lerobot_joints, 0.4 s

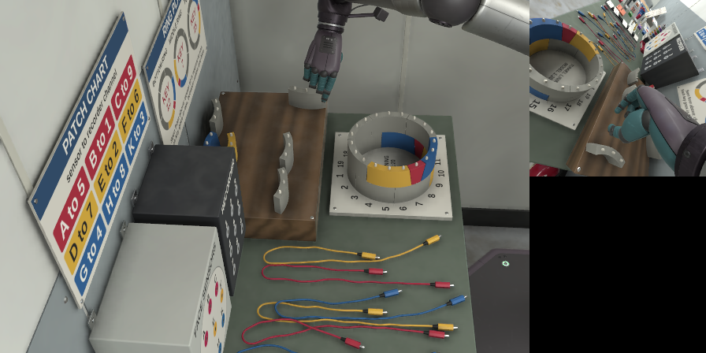R joints -6 63 -56 74 -99 -92 35, 598 -119 93, 15 -4 -99, 8 100 -3, 14, tips 15 27 125, 15 67 125, 6 44 74, -10 40 66, -22 39 59. Torso joints 704. Base. Camera 522 1101 1064, 13 -69 -71, -99 -12 -7
{"j1.pos": -6.3, "j2.pos": 63.1, "j3.pos": -56.2, "j4.pos": 73.8, "j5.pos": -99.1, "j6.pos": -92.2, "j7.pos": 34.6, "grip.pos": 14, "thumb_x.pos": 15.0, "thumb_y.pos": 26.9, "thumb_z.pos": 124.7, "index_x.pos": 15.1, "index_y.pos": 67.1, "index_z.pos": 125.4, "middle_x.pos": 6.3, "middle_y.pos": 43.7, "middle_z.pos": 73.8, "ring_x.pos": -10.0, "ring_y.pos": 39.9, "ring_z.pos": 65.8, "little_x.pos": -21.5, "little_y.pos": 39.4, "little_z.pos": 59.4, "t1.pos": 703.7, "forward.pos": 0.0, "left.pos": 0.0, "turn_left.pos": 0.0}

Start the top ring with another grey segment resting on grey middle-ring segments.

{"j1.pos": 1.4, "j2.pos": 68.3, "j3.pos": -55.2, "j4.pos": 60.6, "j5.pos": -93.3, "j6.pos": -86.4, "j7.pos": 46.0, "grip.pos": 14, "thumb_x.pos": 14.8, "thumb_y.pos": 27.0, "thumb_z.pos": 124.7, "index_x.pos": 15.1, "index_y.pos": 66.5, "index_z.pos": 125.4, "middle_x.pos": 6.2, "middle_y.pos": 44.0, "middle_z.pos": 73.4, "ring_x.pos": -10.0, "ring_y.pos": 39.7, "ring_z.pos": 66.2, "little_x.pos": -21.4, "little_y.pos": 39.6, "little_z.pos": 59.4, "t1.pos": 703.7, "forward.pos": 0.1, "left.pos": 0.1, "turn_left.pos": 0.0}
